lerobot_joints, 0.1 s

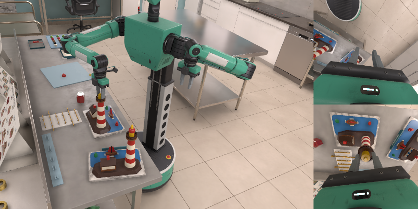R joints 81 13 -82 95 -99 96 -89, 542 45 259, 0 0 -100, 18 98 0, 37. L joints 106 100 -78 135 -71 111 -142, 306 451 410, 0 -2 -100, 1 100 -2, 40. Torso joints 810. Base. Camera 1384 1017 1085, -68 -47 -56, -61 78 10
{"right_j1.pos": 80.8, "right_j2.pos": 12.5, "right_j3.pos": -82.1, "right_j4.pos": 94.6, "right_j5.pos": -98.7, "right_j6.pos": 96.3, "right_j7.pos": -89.0, "right_grip.pos": 34, "left_j1.pos": 105.8, "left_j2.pos": 100.1, "left_j3.pos": -77.9, "left_j4.pos": 134.7, "left_j5.pos": -70.9, "left_j6.pos": 110.6, "left_j7.pos": -142.5, "left_grip.pos": 36, "t1.pos": 810.1, "forward.pos": 0.0, "left.pos": 0.0, "turn_left.pos": 0.0}

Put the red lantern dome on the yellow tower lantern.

{"right_j1.pos": 82.7, "right_j2.pos": 13.1, "right_j3.pos": -80.6, "right_j4.pos": 95.7, "right_j5.pos": -96.6, "right_j6.pos": 98.1, "right_j7.pos": -88.5, "right_grip.pos": 34, "left_j1.pos": 105.8, "left_j2.pos": 100.1, "left_j3.pos": -77.9, "left_j4.pos": 134.7, "left_j5.pos": -70.8, "left_j6.pos": 110.7, "left_j7.pos": -142.5, "left_grip.pos": 36, "t1.pos": 810.1, "forward.pos": 0.0, "left.pos": 0.0, "turn_left.pos": 0.0}
